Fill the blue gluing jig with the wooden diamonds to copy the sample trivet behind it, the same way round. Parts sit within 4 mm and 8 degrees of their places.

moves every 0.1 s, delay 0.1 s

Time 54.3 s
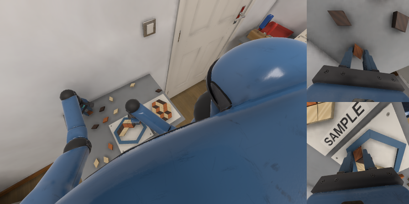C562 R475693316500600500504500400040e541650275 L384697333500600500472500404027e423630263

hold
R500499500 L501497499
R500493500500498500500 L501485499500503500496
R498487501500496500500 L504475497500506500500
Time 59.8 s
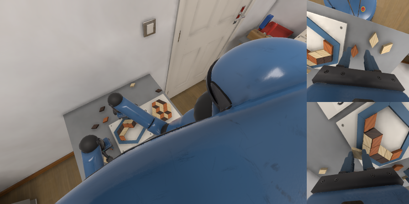C562 R458687319500600501523501403026e529649281 L430689266501600501422501438040e461646192

R539501474499511499500 L467502467499496501500
R532503479500511499500 L473504473500496501500
R521503486500509500500 L482505482500497501500
R509501494 L492503493
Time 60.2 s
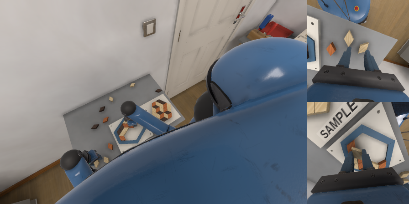C562 R474688309500600501507501400026e544649274 L418690253501600501425501434040e470645193

L497501499
hold
hold
R500500500
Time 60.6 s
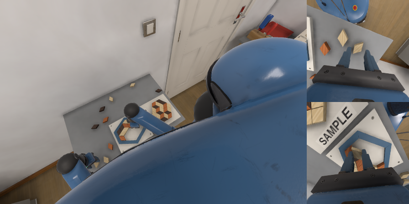C562 R475688308500600500505500400026e545649273 L417691251500600500426500433040e470645193

hold
R500503500 L501504500500501500500
R500506500 L501508500499503500500
R500508500 L500510500
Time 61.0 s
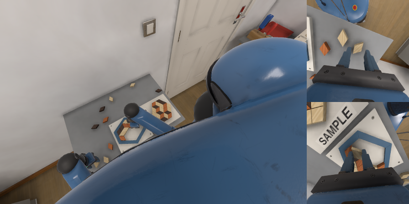C562 R475689308500600500505500400026e545649273 L417692252500600500425500434040e470645193

R500509500 L500509500
R500508499 L500508500
R500505500 L500507499
R499502502 L500505500
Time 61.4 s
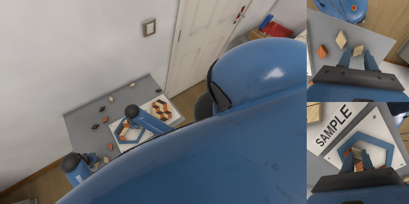C562 R475693308500600500505500400026e545649273 L417696252500600500424500435040e470645193

R499501503 L500503500
L500502500
hold
hold
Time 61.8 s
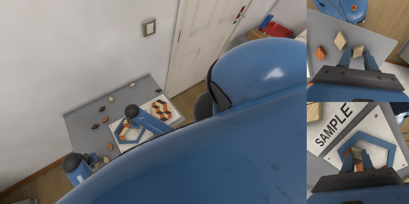C562 R475693309500600500505500400026e545649273 L417697251500600500424500435040e470645193

hold
R500500500500500500514 L500500500500500500483
hold
hold
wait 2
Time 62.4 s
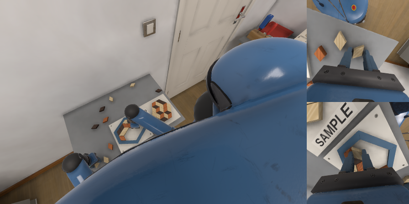C562 R475693309500600500505500400036e545649273 L417697252500600500424500435027e470645193

hold
R500496501500499500500 L501492500500503500500
R501489502500496500500 L501478501501507500496
R505487510500493500500 L506474507501512500500
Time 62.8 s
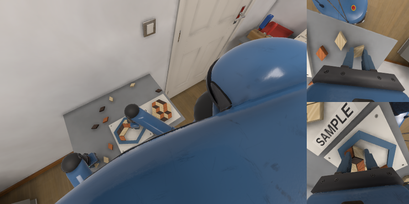C562 R475690310500600500509500400040e544649274 L417691252500600501419500441026e470645193

R512492523500491500500 L515481516500516500500
R518497534500490499500 L523490523499517500500
R521500540500490499500 L527496528500517499500
R522501543500490500500 L528499530500518499500
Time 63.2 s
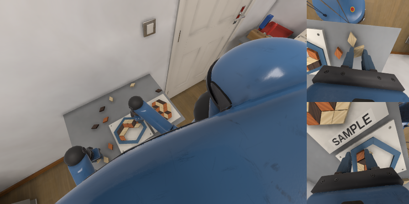C562 R482689323500600500522500402040e542650274 L426687261499600500408499461026e462646192

R523500544500490500500 L528500530500518499500
R524500544501490499500 L529501529500518499500
R523500544501490499500 L529500529500518499500
R523500544501490500500 L528500530501518499500
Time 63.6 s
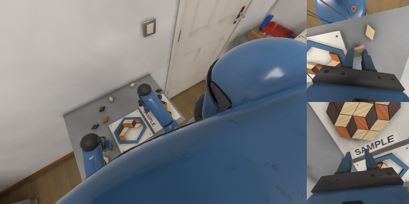C562 R492689342500600499537500407040e537650279 L438687274500600500401500488026e454648198

R523500544501490500500 L528500530501517499500
R523500544501490499500 L529500530500517500500
R523500544500490499500 L529500530500518500500
R523500544500490500500 L528500530500518499500
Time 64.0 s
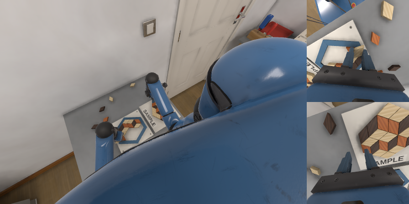C562 R501689361500600499550499414040e533648291 L451687287499600500401499515026e451650210

R523499544501490500500 L528500530500518499500
R521501540501490499500 L526500527500518499500
R517504533501490499500 L521501521501517500500
R511504521501492500500 L514502514501513500500
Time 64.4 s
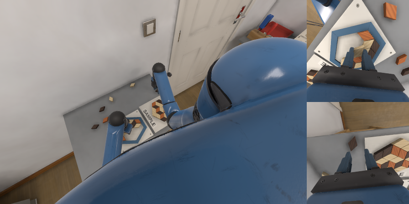C562 R511690380500600499564500423040e531645303 L462688299499600500410500543026e452649222

R505501508 L506501506
R500500501 L501500500500502499500
hold
hold
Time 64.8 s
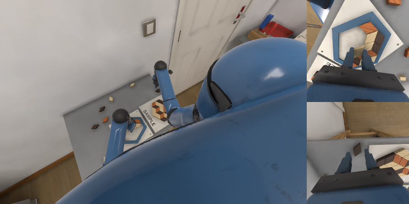C562 R511691381500600500566500425040e532645305 L463688301500600500411500546026e452649224

R500504501500501500500 L499502500
R501509502500502500500 L499505500
R501510501 L500508499
R500509500 L500509499
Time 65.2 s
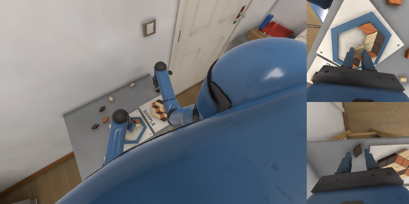C562 R512694381500600500564500423040e532645305 L463690300500600500411500546026e452649223

R500508500 L500508500
R500506500 L500506500
R500505500 L500503502
R500504500 L500501504
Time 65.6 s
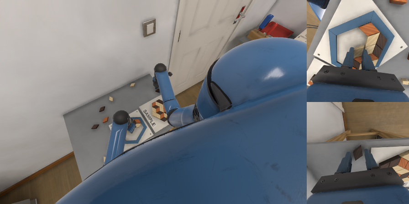C562 R512697382500600500564500423040e532645304 L463693301500600500411500546026e452649223

R500502500
L499499501
hold
hold
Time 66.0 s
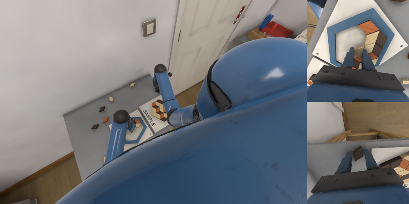C562 R512697382500600500564500423040e532645304 L463693301500600500411500546026e452649224

L501500500500500500514
hold
L500500500
hold
hold
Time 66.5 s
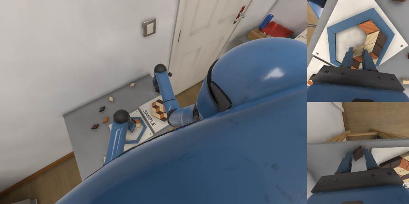C562 R512697382500600500564500423040e532645304 L463693302500600500411500546040e452649224

hold
L500499499
L499493499500499500500
L495487500
L481489503500499500500
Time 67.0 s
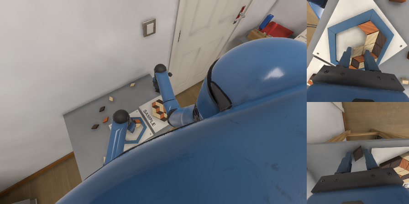C562 R512697382500600500564500423040e532645304 L462691301500600500411500546040e452649224

L466495504
L456499505500498500500
L451500505
L449499505500499501500
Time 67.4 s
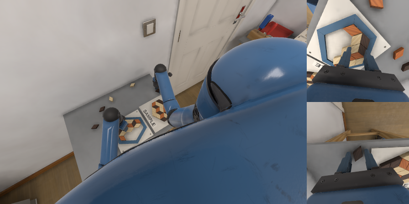C562 R512697382500600500564500423040e532645304 L444689303501600500410501544040e450649226

L449499505500498501500
L449500505
L449500506500499501500
L449500506500499501500
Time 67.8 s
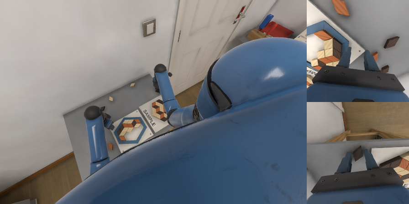C562 R512697382500600500564500423040e532645304 L421689305501600500409501542040e445648231

L451500505500498501500
L458502504
L468504504501499501500
L482503502501499501500
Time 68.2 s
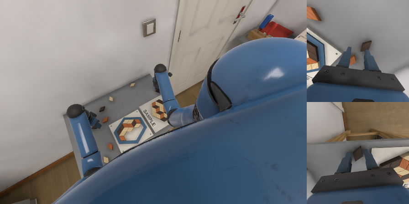C562 R512697382500600500564500423040e532645304 L403690307501600500408501540040e439646237

hold
hold
L501500500
hold
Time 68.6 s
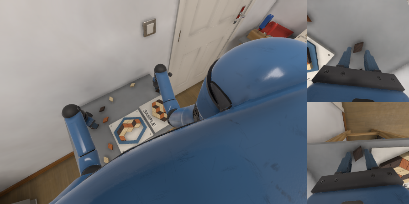C562 R512697382500600500564500423040e532645304 L402690307500600500408500539040e438646237

hold
L499506499500502500500
L499511499500504500500
L499512499500503500500
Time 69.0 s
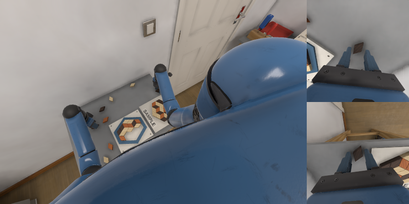C562 R512697382500600500564500423040e532645304 L401694307500600500410500543040e439646237

L500511499
L500508500
L500506500
hold
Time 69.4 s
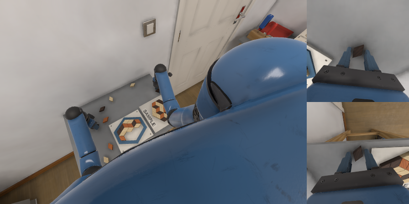C562 R512697382500600500564500423040e532645304 L401697307500600500410500543040e439646237

hold
hold
L500500500500500500483
hold
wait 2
